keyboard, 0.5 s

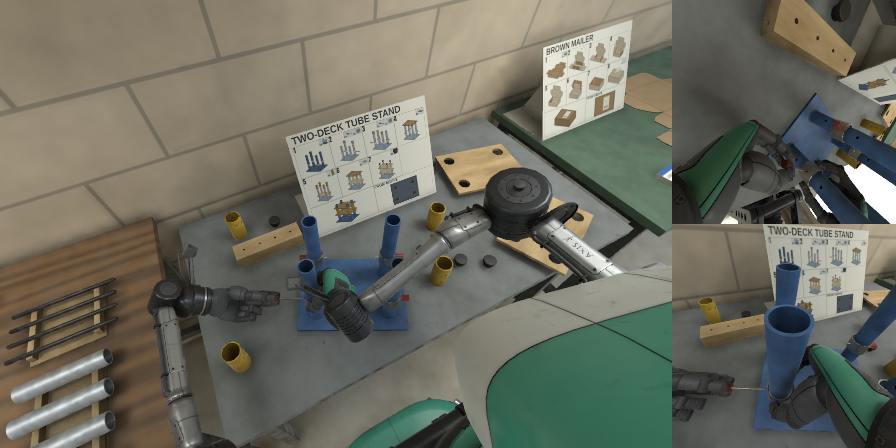R -76 672 314, -50 87 6, 29 10 95, 37, tips 15 20 124, 24 71 125, 6 72 126, -10 43 56, -22 42 51. L -172 679 315, 100 2 -4, 1 -94 -33, 5, tips 15 -36 124, 24 -54 125, 6 -57 125, -10 -43 56, -22 -42 51. Base. Camera 770, -3 79 61, 100 4 0

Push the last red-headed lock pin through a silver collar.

R> x15 L> d9 w1 x5
